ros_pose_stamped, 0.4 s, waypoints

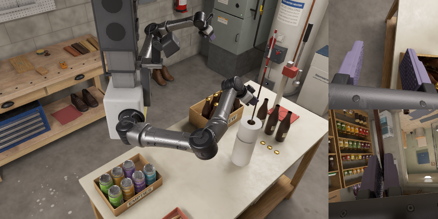R 640 -80 443, 74 18 -64, -24 97 0, 7. L 480 575 472, 47 36 -81, 61 -79 0, 54. Base. Camera 242 -1130 1264, -3 76 -65, 100 4 -1
right_pose: {position: {x: 0.6396, y: -0.0798, z: 0.4426}, orientation: {x: -0.110, y: 0.899, z: 0.049, w: 0.420}}
right_gripper: {position: 0.0073}
left_pose: {position: {x: 0.4798, y: 0.5748, z: 0.4717}, orientation: {x: -0.900, y: -0.307, z: -0.293, w: 0.098}}
left_gripper: {position: 0.0536}
base: {forward: 0.0000, left: 0.0000, turn_left: 0.000}

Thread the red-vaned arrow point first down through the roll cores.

right_pose: {position: {x: 0.6396, y: -0.0798, z: 0.3762}, orientation: {x: -0.110, y: 0.900, z: 0.053, w: 0.419}}
left_pose: {position: {x: 0.4798, y: 0.5748, z: 0.4717}, orientation: {x: -0.899, y: -0.309, z: -0.294, w: 0.101}}
base: {forward: 0.0004, left: 0.0000, turn_left: 0.000}
